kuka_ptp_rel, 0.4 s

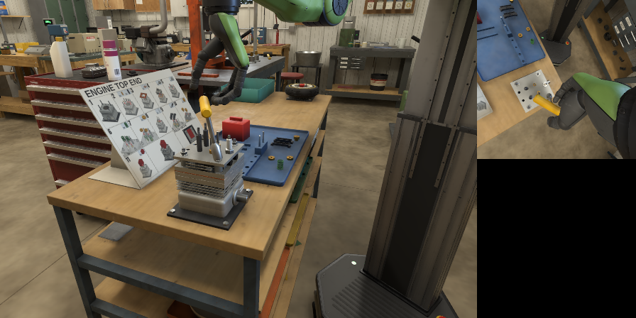R joints 51 -2 57 -109 -149, 653 -180 1121, 52 -28 -80, -69 41 -59, 33, tips 15 23 125, 21 71 125, 4 71 125, -12 71 122. Torso joints 924. Base. Camera 958 321 1240, -55 -72 -42, -79 61 -1

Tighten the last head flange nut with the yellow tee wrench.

PTP_REL {A1 -0.89, A2 0.10, A3 -2.19, A4 3.09, A5 -0.09}
GRIP(33.2)
